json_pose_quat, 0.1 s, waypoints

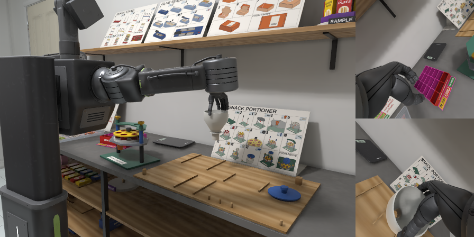R 499 -349 263, 1 -1 -100, 100 -1 1, 81, tips 12 -17 100, 18 95 101, 4 94 103, -10 91 102, -24 87 86. L 503 365 331, 0 0 -100, -92 39 0, 32, tips 12 -17 105, 20 -62 106, 5 -61 105, -8 -34 55, -18 -33 50. Base. Camera -536 -783 420, 85 51 -16, 52 -86 1
{"right": {"position": [0.499, -0.349, 0.263], "rotation": [0.007, 0.711, 0.703, -0.002], "gripper": 0.081, "thumb": [0.012, -0.017, 0.100], "index": [0.018, 0.095, 0.101], "middle": [0.004, 0.094, 0.103], "ring": [-0.010, 0.091, 0.102], "little": [-0.024, 0.087, 0.086]}, "left": {"position": [0.503, 0.365, 0.331], "rotation": [0.001, 0.552, -0.834, -0.002], "gripper": 0.032, "thumb": [0.012, -0.017, 0.105], "index": [0.020, -0.062, 0.106], "middle": [0.005, -0.061, 0.105], "ring": [-0.008, -0.034, 0.055], "little": [-0.018, -0.033, 0.050]}, "base": [0.000, 0.000, 0.000]}

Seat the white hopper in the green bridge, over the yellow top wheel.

{"right": {"position": [0.492, -0.256, 0.280], "rotation": [0.003, 0.691, 0.723, -0.001], "thumb": [0.011, -0.011, 0.101], "index": [0.018, 0.086, 0.104], "middle": [0.003, 0.089, 0.104], "ring": [-0.010, 0.087, 0.103], "little": [-0.024, 0.086, 0.087]}, "left": {"position": [0.503, 0.364, 0.331], "rotation": [0.001, 0.552, -0.834, -0.001], "thumb": [0.012, -0.016, 0.105], "index": [0.019, -0.062, 0.105], "little": [-0.018, -0.033, 0.049]}}
